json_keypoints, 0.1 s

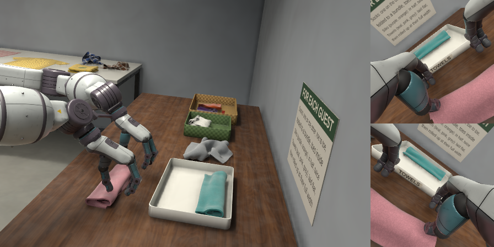R 944 -26 858, 7 0 -100, 100 4 7, 38, tips 22 29 153, 30 87 154, 6 87 154. L 949 153 856, 6 0 -100, -99 9 -6, 38, tips 21 -29 153, 30 -88 154, 6 -87 155. Base. Camera 1219 -923 1402, -10 94 -33, 99 14 9
{"right": {"points": [936.5, -26.0, 977.4, 915.3, -27.8, 855.7, 973.4, -25.2, 859.5], "thumb": [21.5, 28.6, 153.5], "index": [30.0, 87.5, 154.4], "middle": [5.8, 87.3, 154.5]}, "left": {"points": [942.2, 153.1, 975.5, 920.6, 155.6, 854.0, 978.3, 150.1, 857.5], "thumb": [21.5, -28.8, 153.3], "index": [29.8, -87.6, 154.4], "middle": [6.0, -86.9, 154.6]}, "base": [0.0, 0.0, 0.000]}

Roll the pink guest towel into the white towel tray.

{"right": {"points": [931.5, -25.4, 987.1, 913.5, -27.8, 865.0, 971.6, -25.2, 870.3], "thumb": [21.5, 28.8, 153.6], "middle": [5.5, 87.8, 154.6]}, "left": {"points": [938.6, 154.1, 986.3, 920.2, 156.0, 864.2, 977.9, 150.5, 869.3], "thumb": [21.3, -28.9, 153.3], "index": [29.6, -87.8, 154.9], "middle": [6.0, -86.8, 154.6]}}
